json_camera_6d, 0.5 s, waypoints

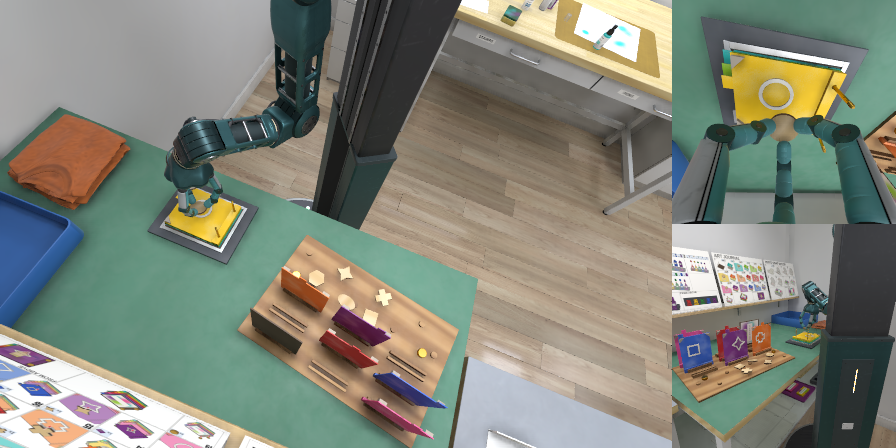R -335 -47 827, -15 62 77, 76 57 -31, 25, tips 0 -20 151, 19 11 151, -17 10 151. Base. Camera 863, 15 -43 -89
{"arm": {"position": [-0.335, -0.047, 0.827], "rotation": [0.632, -0.535, 0.561, 0.760, 0.571, -0.311], "gripper": 0.025, "thumb": [0.000, -0.020, 0.151], "index": [0.019, 0.011, 0.151], "middle": [-0.017, 0.010, 0.151]}, "base": [0.000, 0.000, 0.000]}

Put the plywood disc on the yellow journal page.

{"arm": {"position": [-0.346, -0.050, 0.866], "rotation": [0.514, -0.725, 0.459, 0.843, 0.526, -0.114], "gripper": 0.011, "thumb": [0.000, -0.018, 0.150], "index": [0.015, 0.009, 0.149], "middle": [-0.013, 0.008, 0.149]}, "base": [0.001, 0.000, 0.000]}
